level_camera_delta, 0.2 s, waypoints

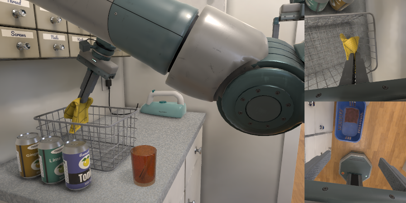R 477 17 732, 0 100 0, 93 0 -36, 128. L -246 144 754, -48 86 18, -80 -51 31, 3. Camera 1254, 0 21 98, 100 2 0

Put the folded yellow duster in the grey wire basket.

R500500500500500500500 L469536512502500505498
